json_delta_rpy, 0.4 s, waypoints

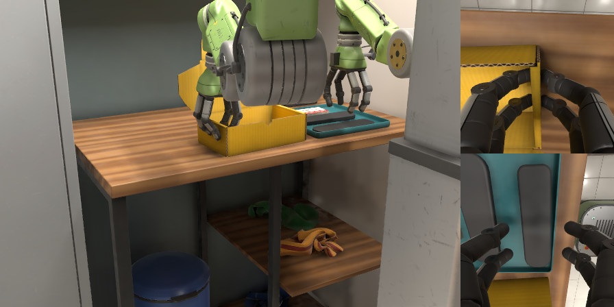R 553 -304 873, 0 1 -100, -100 -2 0, 65, tips 19 -41 147, 18 40 147, -18 40 146, -18 -41 147. L 554 62 850, 9 0 -100, -2 100 0, 3, tips 19 8 146, 18 -11 146, -18 -9 147, -18 10 146. Base. Camera -495 560 1183, 85 -43 -32, -45 -89 -1

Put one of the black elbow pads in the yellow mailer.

{"right": {"position": {"x": 7.7, "y": 0.0, "z": -0.7}, "rotation": {"roll": -0.4, "pitch": 0.0, "yaw": -0.2}, "grip": 0.47, "thumb": {"thumb_x": 0.0, "thumb_y": 3.0, "thumb_z": 0.0}, "index": {"index_x": 0.0, "index_y": -4.0, "index_z": 0.0}, "middle": {"middle_x": 0.0, "middle_y": -4.0, "middle_z": 0.0}, "ring": {"ring_x": 0.0, "ring_y": 4.0, "ring_z": 0.0}}, "left": {"position": {"x": -0.9, "y": 0.3, "z": -1.8}, "rotation": {"roll": 0.1, "pitch": 0.1, "yaw": 0.0}, "grip": 0.00, "thumb": {"thumb_x": -0.1, "thumb_y": -25.4, "thumb_z": -15.3}, "index": {"index_x": 0.0, "index_y": 35.3, "index_z": -22.2}, "middle": {"middle_x": 0.0, "middle_y": 36.7, "middle_z": -24.3}, "ring": {"ring_x": 0.0, "ring_y": -33.3, "ring_z": -20.8}}, "base": {"forward": 0.0, "left": -0.1, "turn_left": 0.0}}
